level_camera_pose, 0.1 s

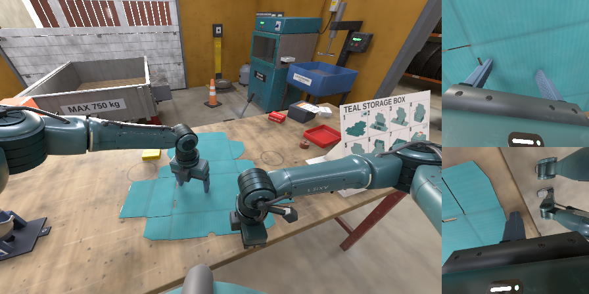R 67 475 216, 0 100 1, 11 1 -99, 0. L -94 472 391, 2 100 6, 95 0 -31, 86. Base. Head -6 38. Camera 487, 0 61 79, 100 0 0
R517619304500600501511501401000 L477618348502600506595500469086 B500500500 E500500

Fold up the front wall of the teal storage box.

R517621304500600500511500401000 L477619348503600506595499469086
